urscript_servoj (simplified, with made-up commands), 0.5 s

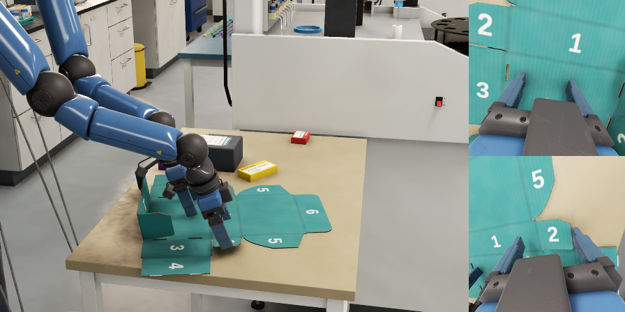R joints -6 29 46 14 -59 -14, 640 -116 41, 27 23 -94, 26 -95 -16, 94. L joints -27 11 70 -13 -68 45, 514 46 18, 30 8 -95, 26 -97 0, 79. Torso joints 803. Base. Camera 950 -1414 746, -20 91 -37, 98 21 -1
right: servoj([-0.0969, 0.5052, 0.8041, 0.2381, -1.0272, -0.2368])
right: rq_move(0)
left: servoj([-0.4704, 0.1944, 1.2130, -0.2269, -1.1790, 0.7932])
left: rq_move(41)
set_torso([0.803])
set_base([0.000, 0.000, 0.0000])

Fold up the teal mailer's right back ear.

right: servoj([-0.1352, 0.4582, 0.9972, 0.2739, -1.1793, -0.1632])
right: rq_move(1)
left: servoj([-0.4680, 0.2043, 1.1720, -0.2193, -1.1477, 0.7895])
left: rq_move(38)
set_torso([0.802])
set_base([0.000, 0.000, 0.0002])
